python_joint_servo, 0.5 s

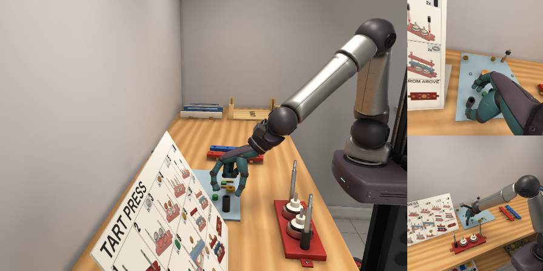R joints -54 27 -22 102 -38 20 100, 542 297 75, 14 35 -93, 92 -39 0, 49, tips 15 15 124, 24 78 125, 6 79 125, -10 40 66, -22 39 60. Torso joints 565. Base. Camera 540 1051 488, 8 -94 -32, -100 -9 0
arm.servo_j([-0.948, 0.467, -0.384, 1.787, -0.662, 0.356, 1.751])
arm.gripper.move(0.049)
arm.move_thumb(0.015, 0.015, 0.124)
arm.move_index(0.024, 0.078, 0.125)
arm.move_middle(0.006, 0.079, 0.125)
arm.move_ring(-0.010, 0.040, 0.066)
arm.move_little(-0.022, 0.039, 0.060)
torso.move(0.565)
base.move(0.000, 0.000, 0.000)

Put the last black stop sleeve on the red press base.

arm.servo_j([-0.985, 0.525, -0.435, 1.808, -0.688, 0.288, 1.814])
arm.gripper.move(0.013)
arm.move_thumb(0.015, 0.034, 0.125)
arm.move_index(0.023, 0.058, 0.125)
arm.move_middle(0.007, 0.059, 0.125)
arm.move_little(-0.021, 0.039, 0.060)
